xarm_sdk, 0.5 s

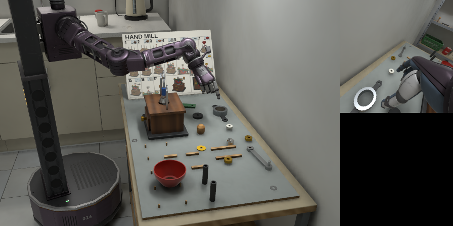R 500 -620 126, 36 -3 -93, -10 -99 -1, 49, tips 13 -3 104, 13 81 106, 5 36 62, -8 33 56, -18 33 50. Base. Camera -170 -1617 656, 39 80 -46, 90 -44 0
arm.set_servo_cartesian([499.5, -619.8, 126.2, -179.5, -21.2, -6.0])
arm.set_gripper_position(517)
arm.move_thumb(12.7, -3.0, 104.5)
arm.move_index(12.6, 81.0, 105.5)
arm.move_middle(5.5, 36.2, 62.5)
arm.move_ring(-8.4, 33.5, 55.8)
arm.move_little(-17.6, 33.3, 50.1)
base.move(0.0, 0.0, 0.0)

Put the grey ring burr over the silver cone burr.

arm.set_servo_cartesian([549.4, -596.2, 54.3, -179.7, -21.7, -14.2])
arm.set_gripper_position(518)
arm.move_thumb(12.7, -3.4, 104.3)
arm.move_index(12.7, 81.2, 105.5)
arm.move_middle(5.5, 36.2, 62.6)
arm.move_ring(-8.4, 33.3, 55.8)
arm.move_little(-17.3, 33.3, 50.2)
base.move(-0.1, -0.2, 0.0)
